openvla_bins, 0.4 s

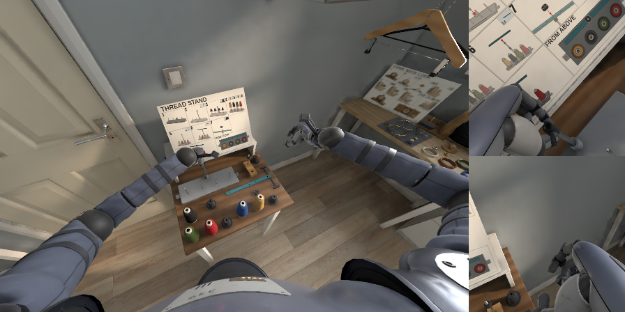R 232 -73 699, -53 33 78, 41 -71 58, 19, tips 17 23 106, 17 70 108, 7 44 74, -10 40 66, -22 39 60. L -157 37 777, 6 60 80, 10 79 -60, 2, tips 16 -34 124, 16 -57 125, 7 -45 63, -10 -43 56, -22 -42 51. Base. Camera 766, 0 -64 -77

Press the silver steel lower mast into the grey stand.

128 128 128 128 128 128 50 128 128 128 128 128 128 128 128 128 128 128 128 128 128 128 128 122 121 128 128 128 0 128 128 128 128 128 128 128 128 128 128 128 128 128 128 128 128 128 128
